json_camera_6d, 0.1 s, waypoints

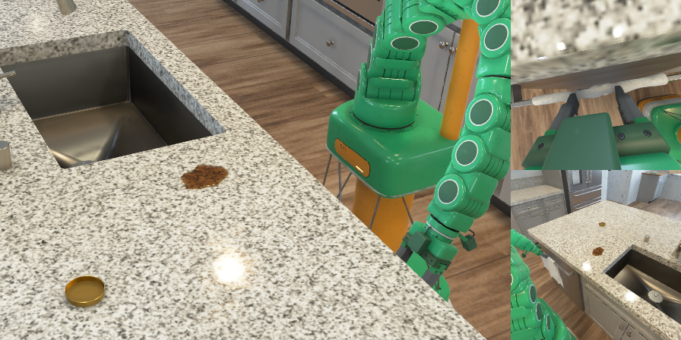R 302 232 1566, -48 84 26, -48 -50 73, 69. Camera 1856, 5 -84 -54
{"arm": {"position": [0.302, 0.232, 1.566], "rotation": [-0.736, -0.226, -0.638, -0.478, -0.495, 0.726], "gripper": 0.069}}

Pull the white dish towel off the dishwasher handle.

{"arm": {"position": [0.300, 0.236, 1.567], "rotation": [-0.736, -0.226, -0.638, -0.478, -0.495, 0.726], "gripper": 0.069}}
